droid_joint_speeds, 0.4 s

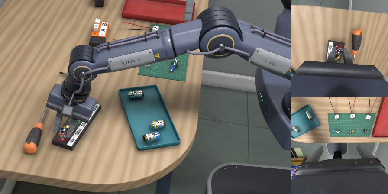R joints -29 22 -3 96 -18 71 33, 423 -88 226, 0 0 -100, 0 -100 0, 110. L joints -1 67 -19 40 -4 57 76, 726 282 43, 25 4 -97, 96 -16 24, 23. Torso joints 534. Camera 519 1147 944, 0 -75 -66, -100 -6 7

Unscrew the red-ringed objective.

[0.00, 0.00, 0.00, 0.00, 0.00, 0.00, 0.00, 0.00, -0.09, 0.04, -0.33, -0.01, 0.37, 0.01, 1.92, 0.84, 0.000]
